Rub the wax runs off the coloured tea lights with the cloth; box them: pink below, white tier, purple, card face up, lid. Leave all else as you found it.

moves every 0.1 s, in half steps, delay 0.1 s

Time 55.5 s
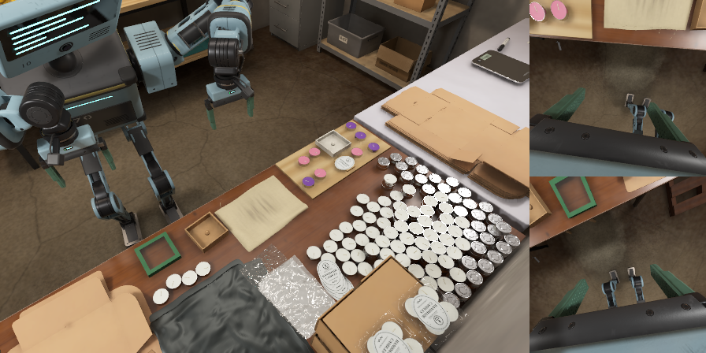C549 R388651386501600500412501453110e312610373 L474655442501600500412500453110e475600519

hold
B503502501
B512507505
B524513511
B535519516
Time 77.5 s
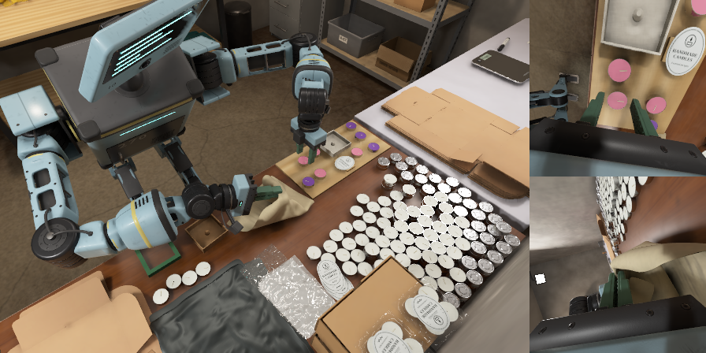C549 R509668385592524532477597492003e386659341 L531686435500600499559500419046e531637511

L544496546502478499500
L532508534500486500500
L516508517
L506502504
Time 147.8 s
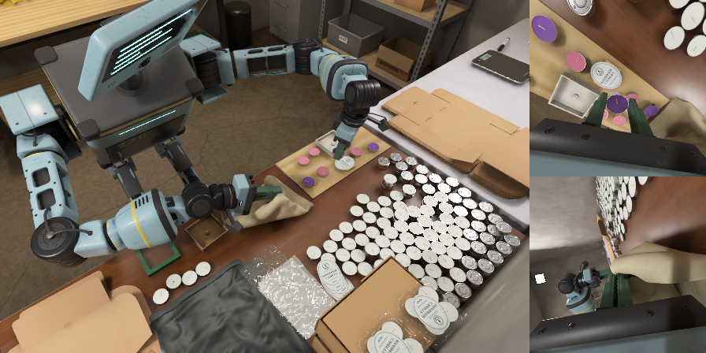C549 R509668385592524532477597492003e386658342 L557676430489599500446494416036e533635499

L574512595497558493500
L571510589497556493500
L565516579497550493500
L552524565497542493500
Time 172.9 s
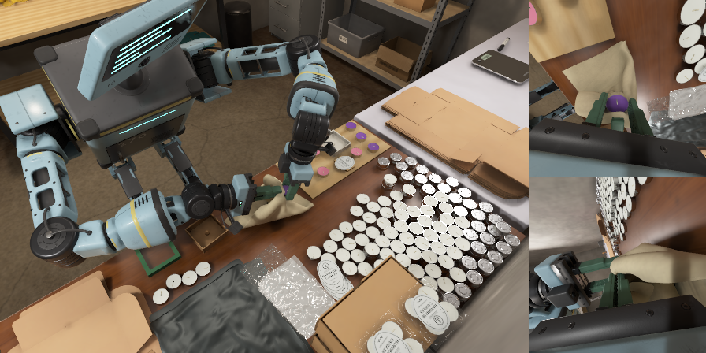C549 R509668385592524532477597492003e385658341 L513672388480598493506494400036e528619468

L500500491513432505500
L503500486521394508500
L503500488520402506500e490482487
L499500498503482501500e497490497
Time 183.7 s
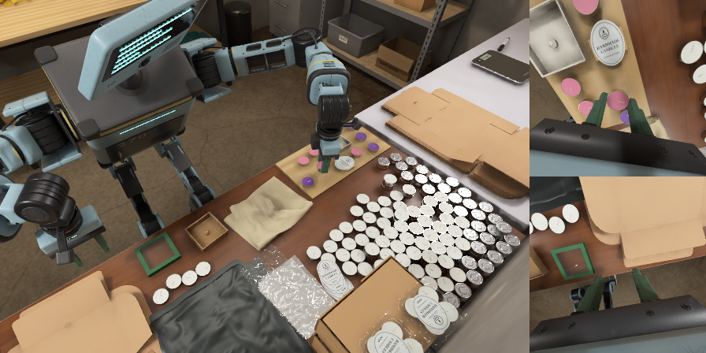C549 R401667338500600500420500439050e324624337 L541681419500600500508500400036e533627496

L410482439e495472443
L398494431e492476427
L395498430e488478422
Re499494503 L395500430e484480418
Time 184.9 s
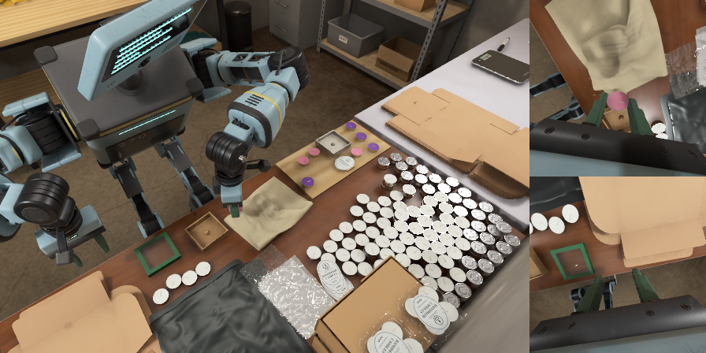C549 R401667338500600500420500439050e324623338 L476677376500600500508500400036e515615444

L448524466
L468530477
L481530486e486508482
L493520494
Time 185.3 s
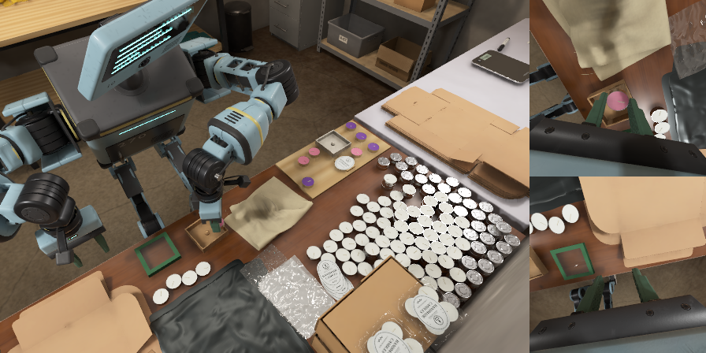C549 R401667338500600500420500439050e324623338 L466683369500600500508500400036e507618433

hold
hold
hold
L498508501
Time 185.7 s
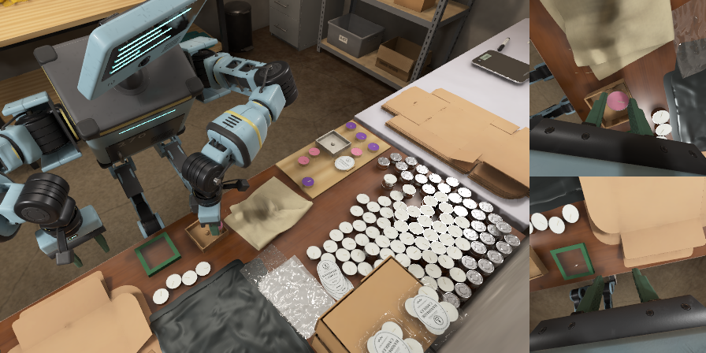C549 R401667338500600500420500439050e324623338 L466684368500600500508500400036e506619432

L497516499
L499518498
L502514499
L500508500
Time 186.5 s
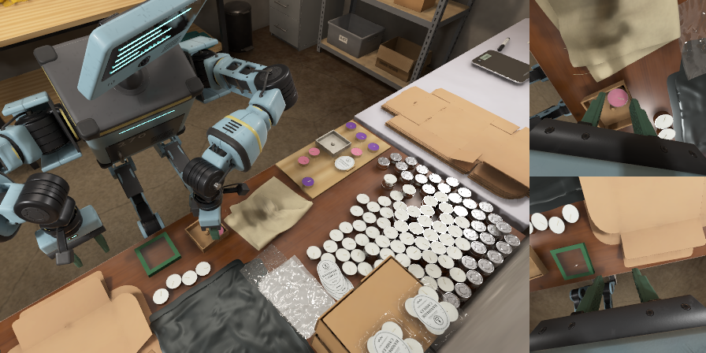C549 R401667338500600500420500439050e324623338 L466688368500600500508500400043e506621432

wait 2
L500480500
L504460505500500500503
L523456523
L545462544
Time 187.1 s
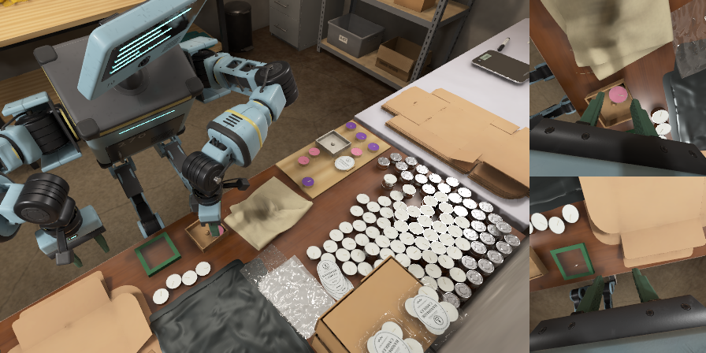C549 R401667337500600500420500439050e324623338 L466682369500600500508500400046e507619433

L569476568500498500500e555480576
L586492587e565492596
L593500593500498500500e567504610
L595500594500498500500e558508614
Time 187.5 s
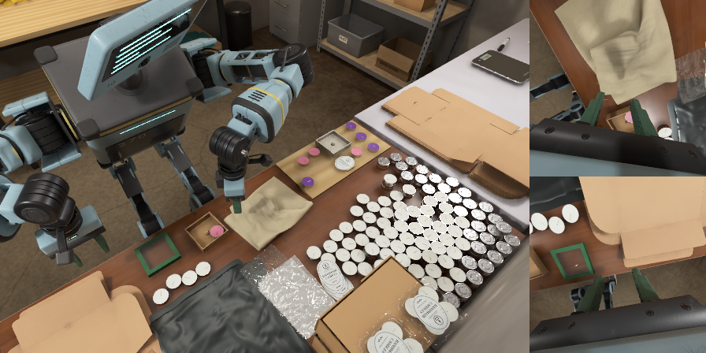C549 R401667338500600500420500439050e324623338 L482678385500600499509499400046e518615449

L596500596502498499500e546508617
L594500597502496499500
L593500595
L593500595e523542619
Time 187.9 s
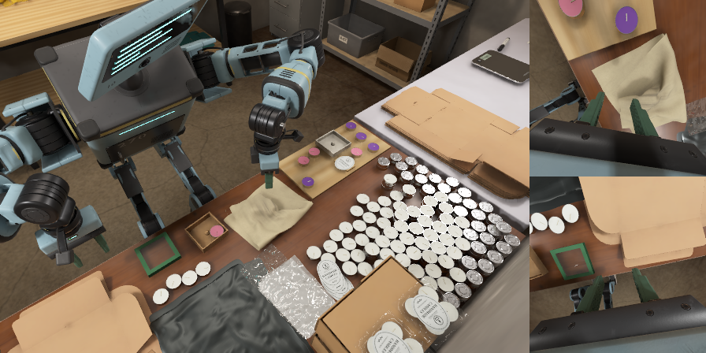C549 R401667338500600500420500439050e324624338 L503678406500600499511499401046e529618475

L593502593502498499500
L588504588
L570510572502498499500
L553518553
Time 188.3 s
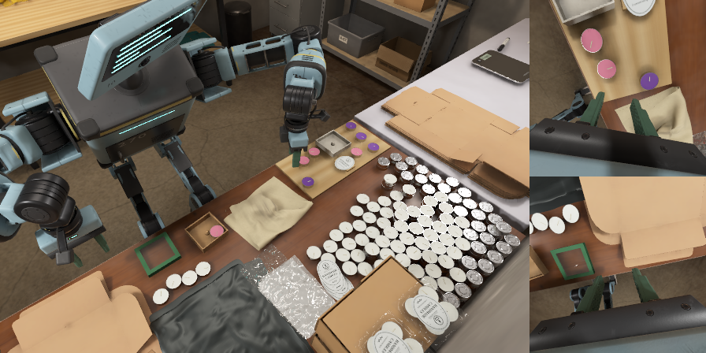C549 R401667338500600500420500439050e324623338 L522679426500600499512499401046e532627500

L537526534
L522530521
L509520511
hold
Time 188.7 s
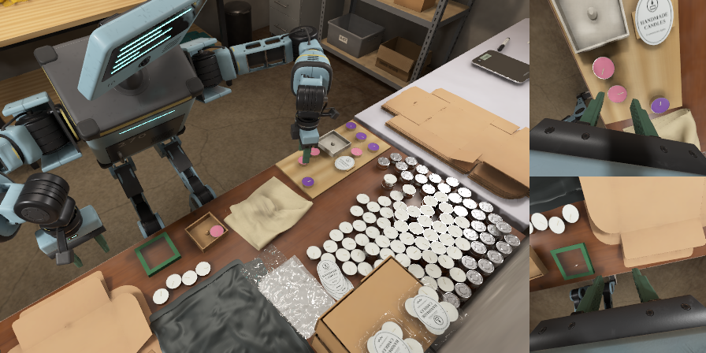C549 R401667338500600500420500439050e324623338 L529684433500600500512500401046e531631510

hold
hold
L501512497
L501524497
L499524498
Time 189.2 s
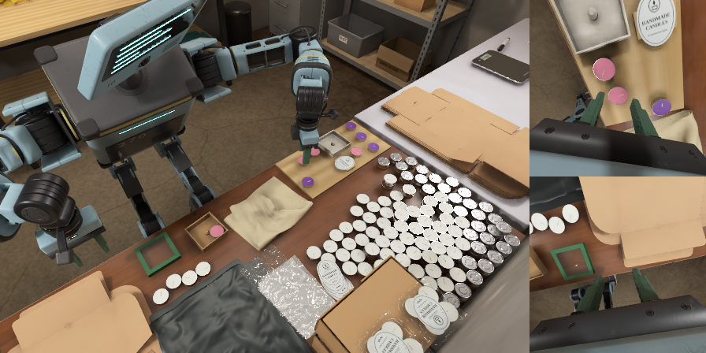C549 R401667338500600500420500439050e324623338 L529686433500600500512500401046e531632510

L500518500
L500510500
hold
hold
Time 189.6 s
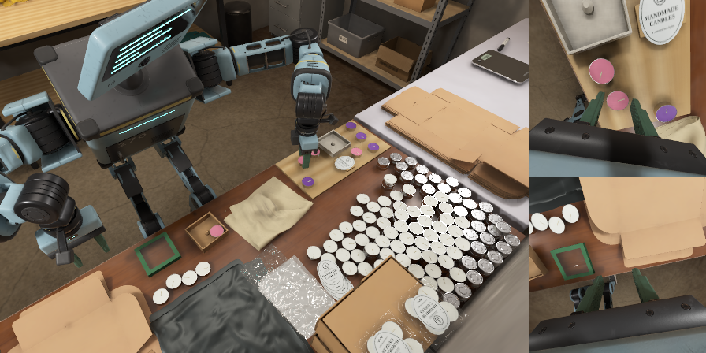C549 R401667338500600500420500439050e324623338 L529690433500600500512500401046e531633510

L500500500500500500495
hold
L500500500500500500495
hold
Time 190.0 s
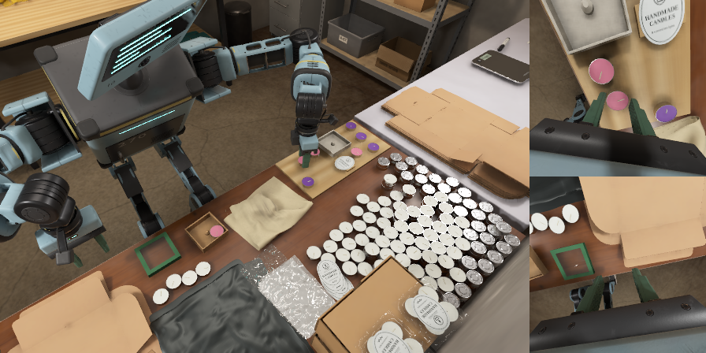C549 R401667338500600500420500439050e324623338 L529690433500600500512500401037e531633510

L500500500500500500495
hold
L500500500500500500495
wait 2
L500478500
L497456497e497480499
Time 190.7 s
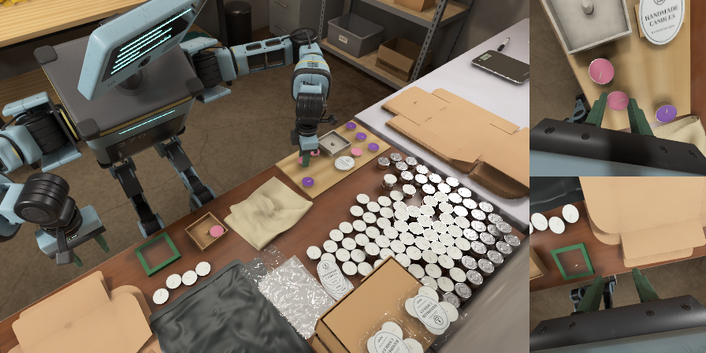C549 R401667338500600500420500439050e324623338 L529690433500600500512500401036e531633510

L480442485
L459442465
L429462441
L405484421e504464403
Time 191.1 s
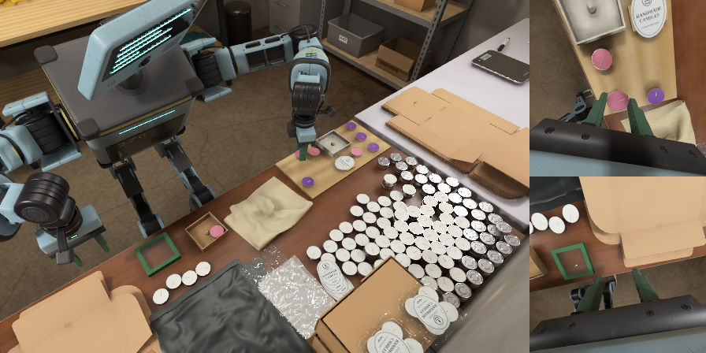C549 R401667338500600500420500439050e324623338 L524679429500600500513500401036e532628506

L395496413e499466392
L392498412e489468385
L392500412e479470381
L393500413e470478380
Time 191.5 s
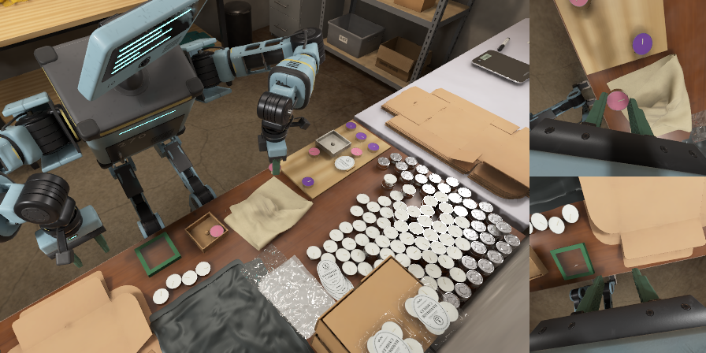C549 R401667338500600500420500439050e324623338 L502676411501600500513500401036e531621482

L393500413e459482380
L393502413499500503500e450486384
L395502414e441492388
L402506420e437496401
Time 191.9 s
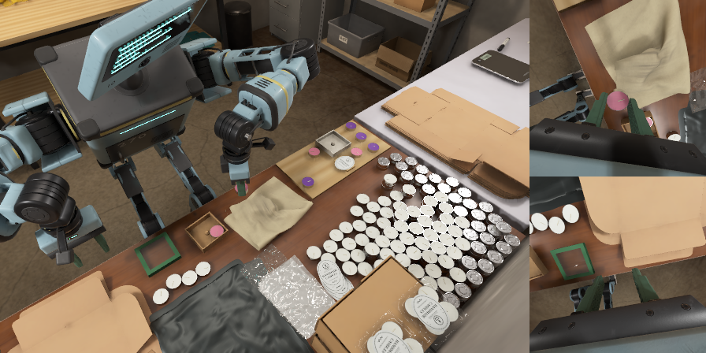C549 R401667338500600500420500439050e324623338 L479676392500600501513501401036e522616455

L420514436e444502422
L443522453
L465530469
L479534483
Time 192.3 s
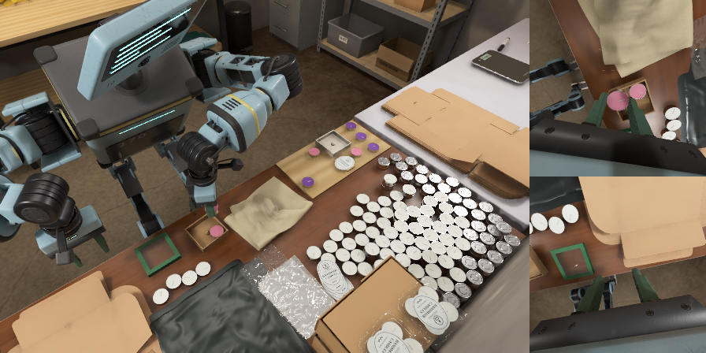C549 R401667338500600500420500439050e324623338 L461679378500600501513501401036e509617436

L492522492
hold
L500500500
L500500500
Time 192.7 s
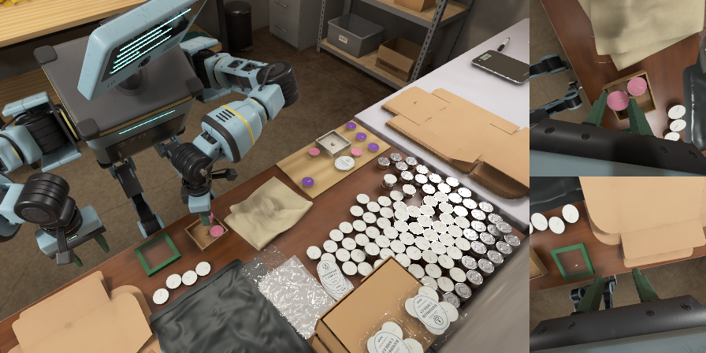C549 R401667338500600500420500439050e324623338 L459684375500600500513500401036e508619433

L500502500
L499510498
L499518498
L500520500
L501516502
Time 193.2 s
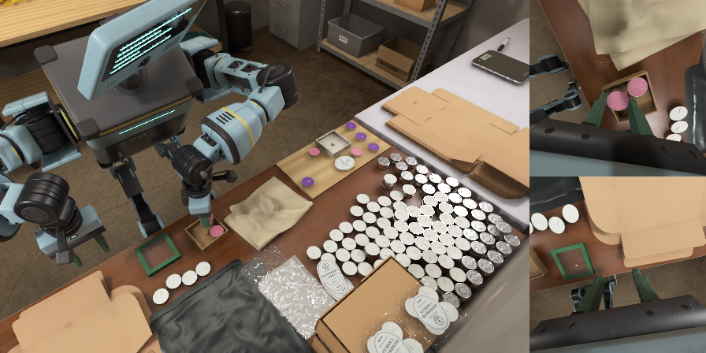C549 R401667338500600500420500439050e324623338 L458686375500600500513500401036e508620433

L501510502
L500504500500500500510
L500500500500500500507
hold
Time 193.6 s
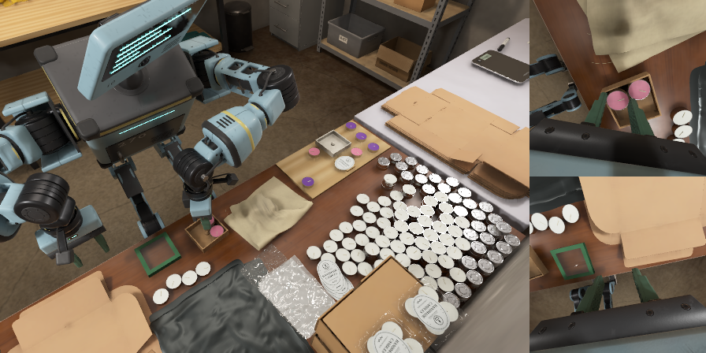C549 R401667338500600500420500439050e324623338 L459688375500600500513500401045e508622433

hold
hold
hold
L502480499
L505460502500500500503
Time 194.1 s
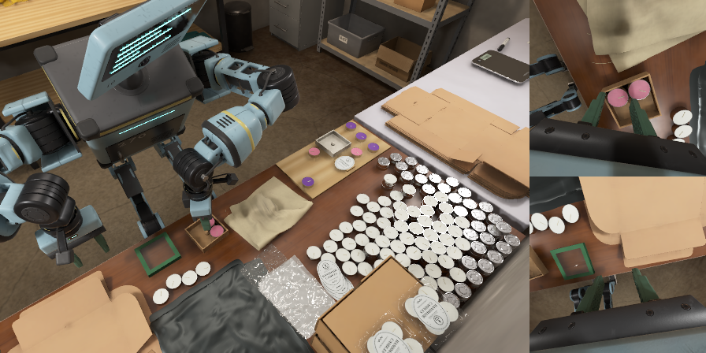C549 R401667338500600500420500439050e324623338 L459688375500600500513500401043e508622433

L523454518e516474528
L547462538e535474550
L575478561e555484576
L592492578
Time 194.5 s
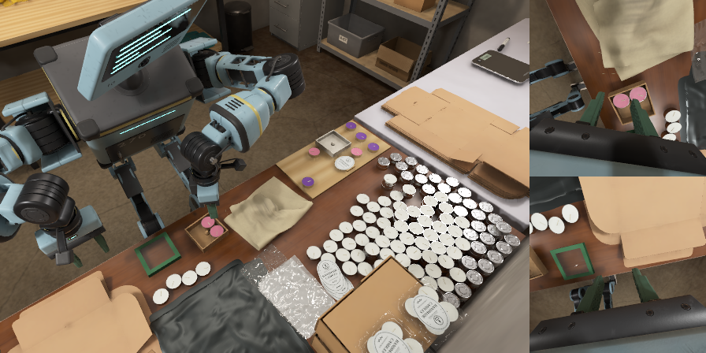C549 R401667338500600500420500439050e324623338 L466679381500600500513500401046e512617439

L602498584
L603500586
L603500586e545510620
L602500584
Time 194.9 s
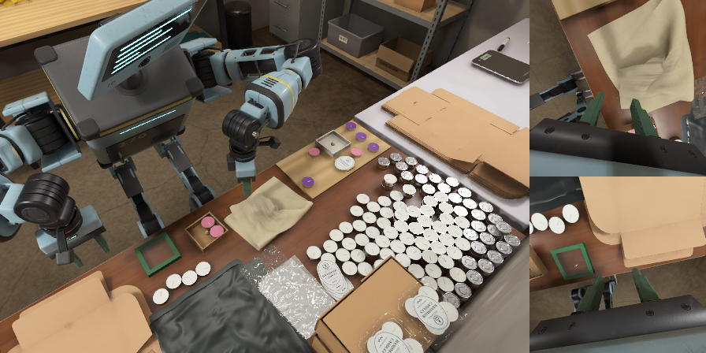C549 R401667338500600500420500439050e324623338 L488678400500600500513500401046e526619463

L602500584
L603500586
L603500586e506524615
L602500584
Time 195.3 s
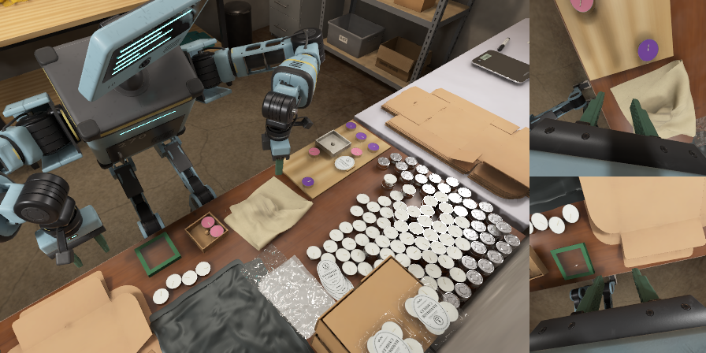C549 R401667338500600500420500439050e324624338 L510678419499600499512500401046e532624490

L599502583
L593504580
L578510564
L558518549
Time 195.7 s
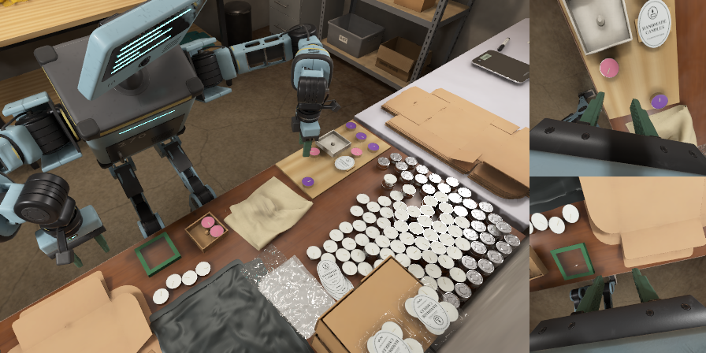C549 R401667338500600500420500439050e324623338 L531679437499600499512499401046e531630512

L539526531
L523528518
L510518509
hold
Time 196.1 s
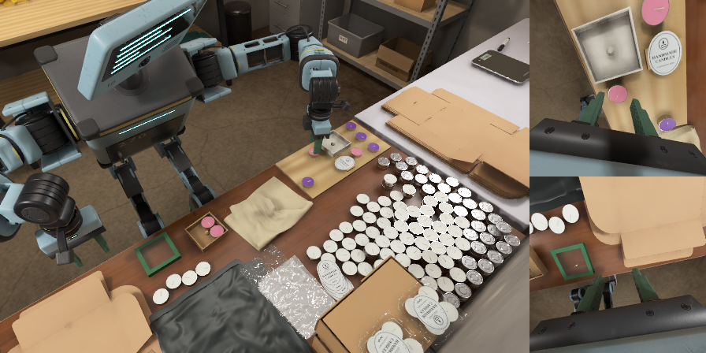C549 R401667338500600500420500439050e324623338 L538684443499600500512500401046e529635519

hold
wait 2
L499514498
L499526498
L500526500
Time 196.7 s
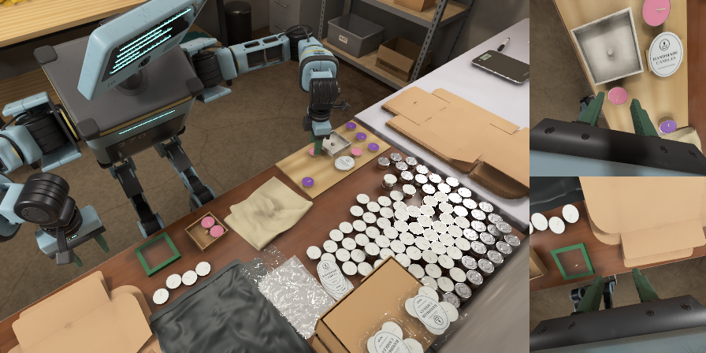C549 R401667338500600500420500439050e324623338 L538686443500600500512500401046e529635519

L500518500
L500510500
hold
hold
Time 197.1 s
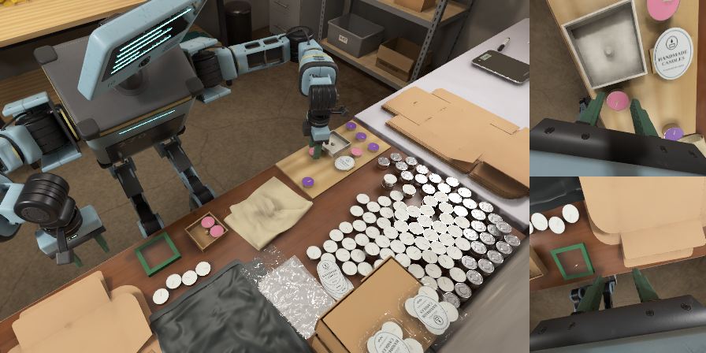C549 R401667338500600500420500439050e324623338 L538690443499600500512500401046e529636519

L500500500499498498495
hold
L500498500500500500495
hold
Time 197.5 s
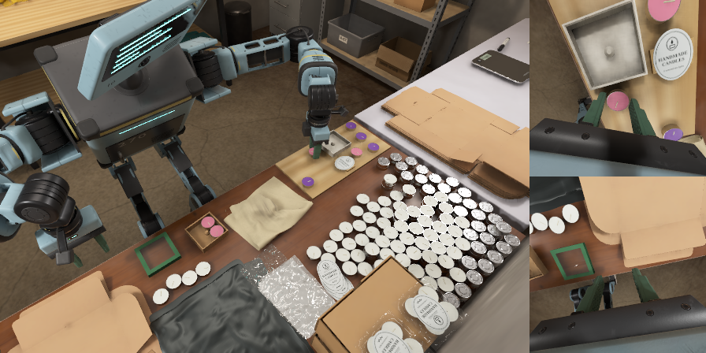C549 R401667338500600500420500439050e324623338 L538690443500600500513500401037e529636519

L500500500500500500495
hold
L500500500500500500495
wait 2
L500480500
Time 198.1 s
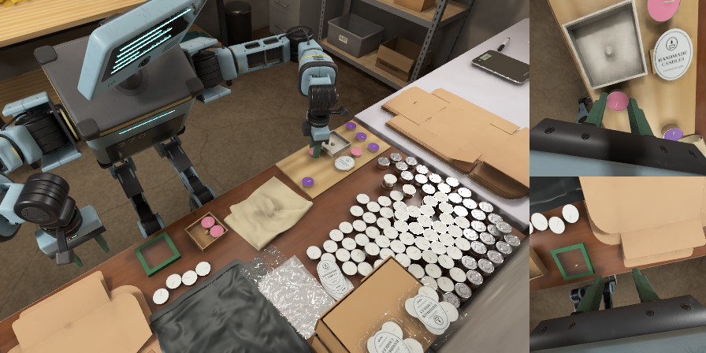C549 R401667338500600500420500439050e324623338 L539690443500600500513500401036e529636519

Re498500501 L497458497e500482496
L485444485
L469442468
L441460440
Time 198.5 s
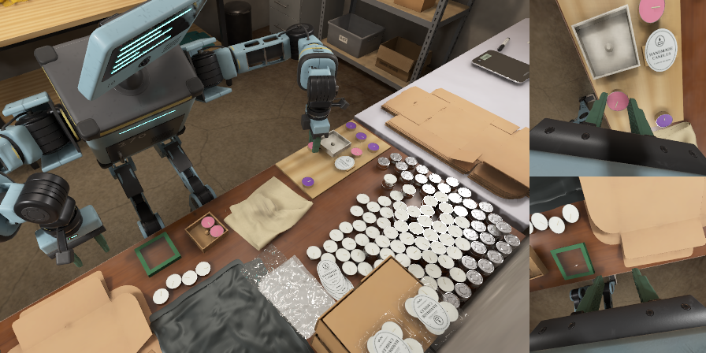C549 R401667338500600500420500439050e324623338 L536680440500600499513499401036e529633518

L419480418
L409494406e512460401
L407500405
L407500407
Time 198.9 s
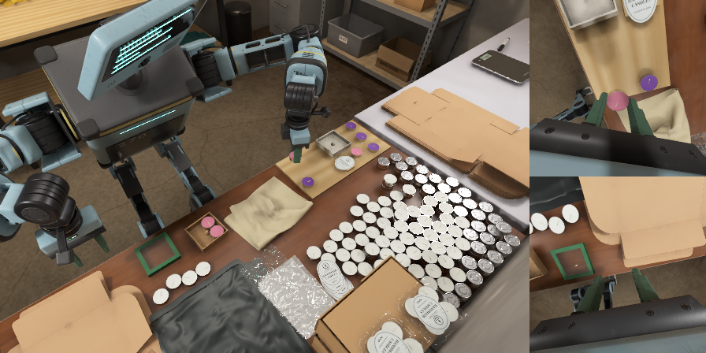C549 R401667338500600500420500439050e324623338 L519676422501600501513500401036e532626501

L406502408e491476388
L406500403e480474384
L406500403e471478382
L407500405e461482384
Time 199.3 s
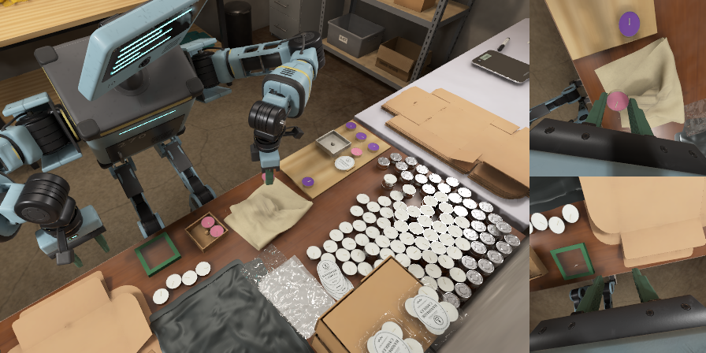C549 R401667338500600500420500439050e324623338 L498676402501600501513500401036e530619475

L407500407498502501500e452486388
L406502408e444496391
L407500407498500501500e435498395
L411504410e430502404
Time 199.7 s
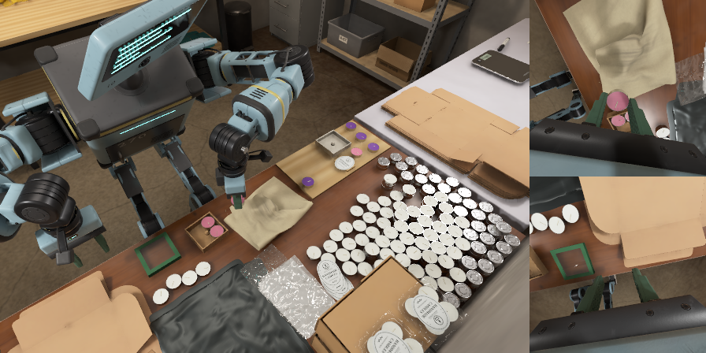C549 R401667338500600500420500439050e324623338 L477676381500600501513501401036e519617449

L419506418498500501500e429504417
L435514435
L453522451
L473530468
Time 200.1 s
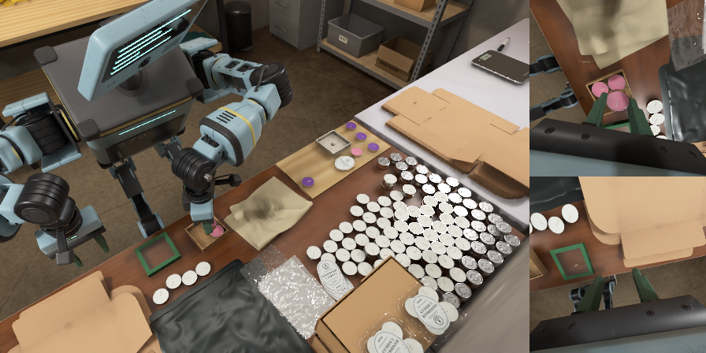C549 R401667338500600500420500439050e324623338 L461679365500600500513500401036e504618430

L486532482
L494520492
hold
hold
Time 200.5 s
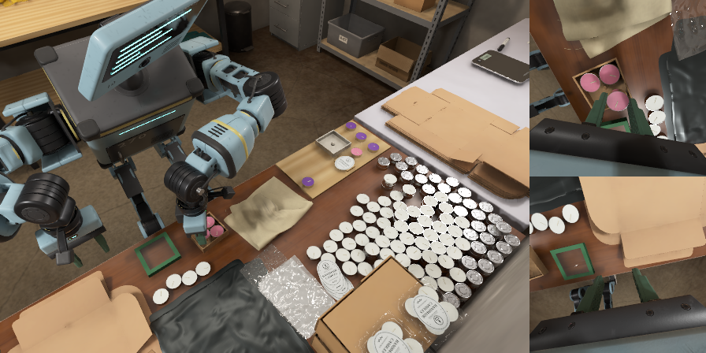C549 R401667338500600500420500439050e324623338 L458684361500600500513500401036e499622425

hold
L503510501
L503520503
L503522501
L502516499
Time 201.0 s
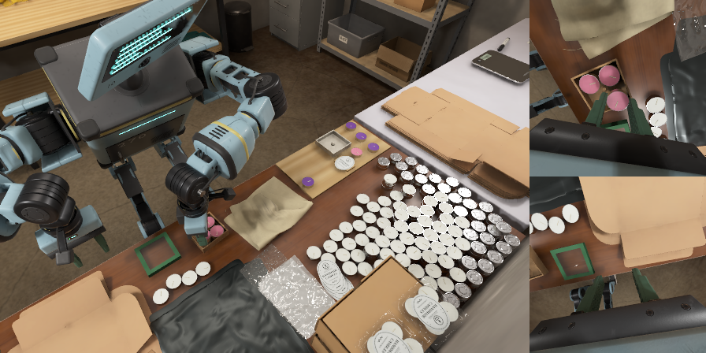C549 R401667338500600500420500439050e324623338 L458686361500600500513500401036e500623425

L500510500
L500504500500500500510
L500500500500500500507
hold
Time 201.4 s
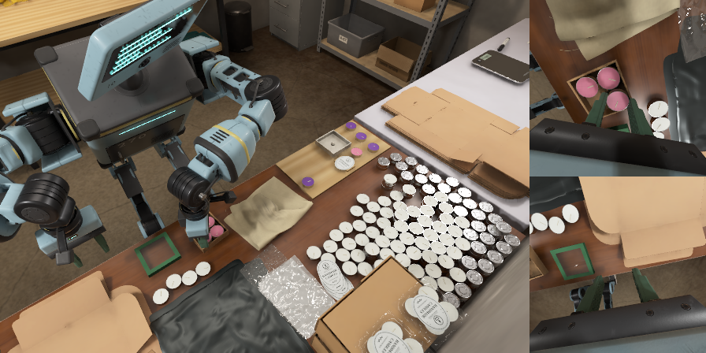C549 R401667338500600500420500439050e324623338 L458688361500600500513500401036e500624425

hold
hold
hold
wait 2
L500478500e499486503
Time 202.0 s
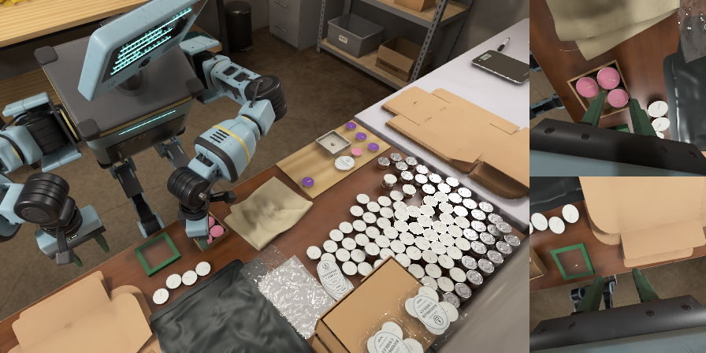C549 R401667338500600500420500439050e324623338 L458688361500600500513500401043e500624425

L505458502500500500503e499472507
L528452519
L555460537500502500500
L586476557500504500500
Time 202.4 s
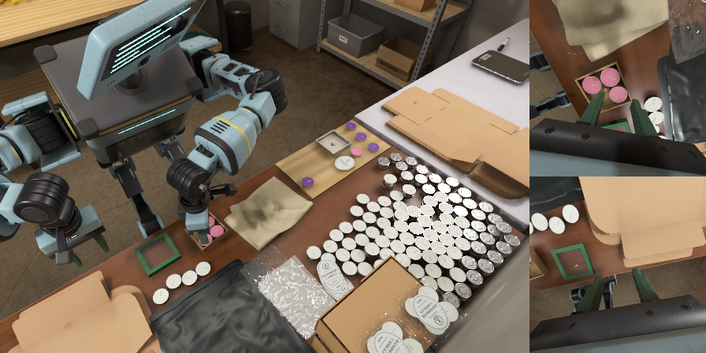C549 R401666337500600500420500439050e324623338 L461681363500600500513500401046e502620428

L605492572500504500500e578492588
L613500580501504502500e574498596
L613500580503504501500e568508601
L614500577502504499500e556508600
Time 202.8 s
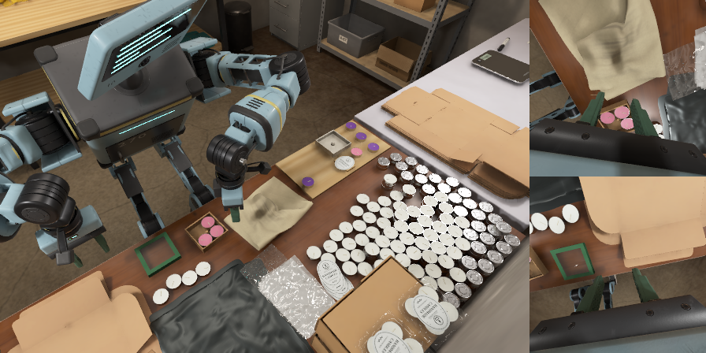C549 R401667338500600500420500439050e324623338 L482678378500600499510499400046e518618446

L614500577500504500500
L613498580500504500500
L614500582502506499500
L614500577e522516595
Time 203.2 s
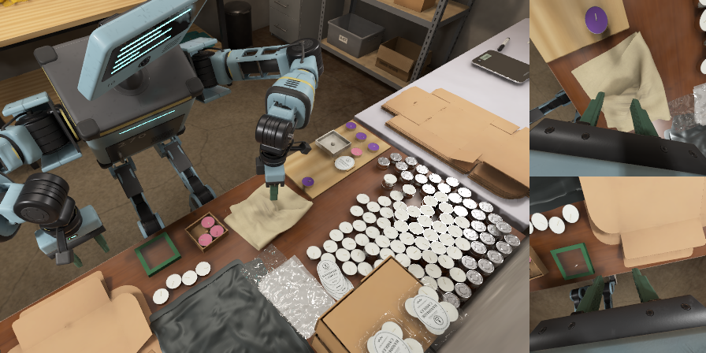C549 R401667338500600500420500439050e324623338 L507678395499600499506499400046e529621469

L614500577502504499500e513510590
L612500578502504499500
L613502580502504499500
L613500580499504498500
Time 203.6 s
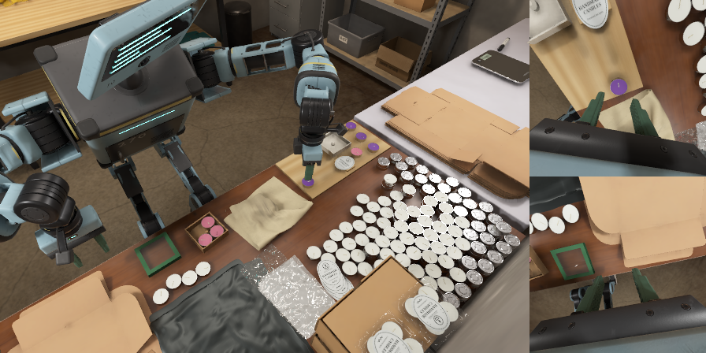C549 R401667338500600500420500439050e324623338 L532678413499600500503500400046e532625490

L612500578499504498500e497512558
L610500577502504499500e496510545
L603502573502504499500e496510532
L587510560502504499500e498510520
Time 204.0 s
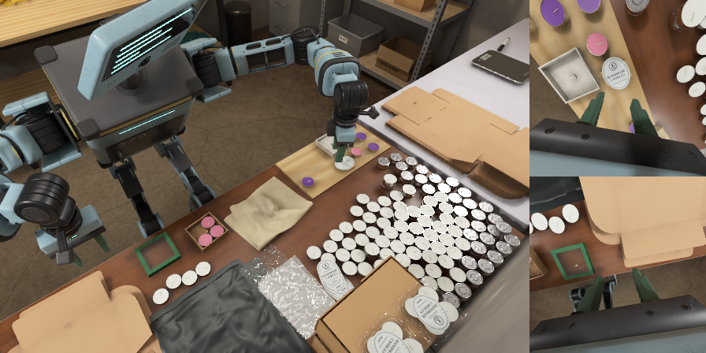C549 R401667338500600500420500439050e324623338 L557678430499600499499499400046e532629503

L567516545e498510512
L543526529e499506507
L525530518e501512506
L512518508e500510504
